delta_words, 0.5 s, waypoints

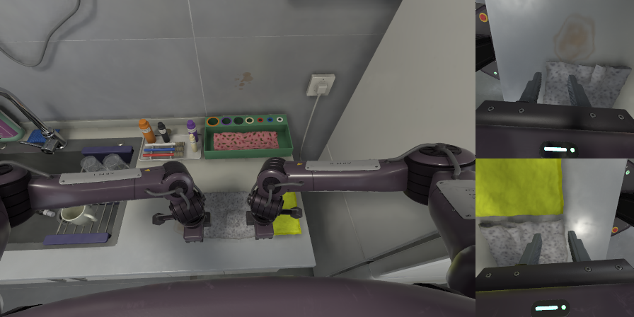R 69 718 224, 0 100 3, 6 3 -100, 42. L -120 718 215, 0 100 3, -5 -3 100, 42. Base. Camera 768, 0 83 56, 100 0 0

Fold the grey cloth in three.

R down 36 near 3 tipaway 0 L down 36 near 1 tipaway 0 B500500500
